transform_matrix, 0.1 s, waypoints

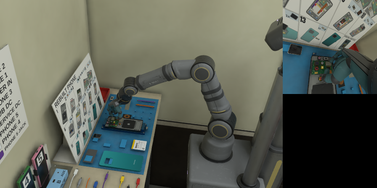R 535 -61 45, -7 20 -98, 78 -60 -18, 14, tips 14 21 90, 15 58 91, 6 37 62. Base. Camera 265 979 928, 12 -81 -57, -99 -16 3
matrix: 0.621 0.781 -0.067 0.535 0.774 -0.599 0.205 -0.061 0.120 -0.179 -0.977 0.045; gripper: 0.014; thumb: 0.014 0.021 0.090; index: 0.015 0.058 0.091; middle: 0.006 0.037 0.062
base: 0.000 0.000 0.000

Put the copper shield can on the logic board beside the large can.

matrix: 0.471 0.876 -0.107 0.536 0.874 -0.446 0.195 -0.062 0.123 -0.185 -0.975 0.045; gripper: 0.013
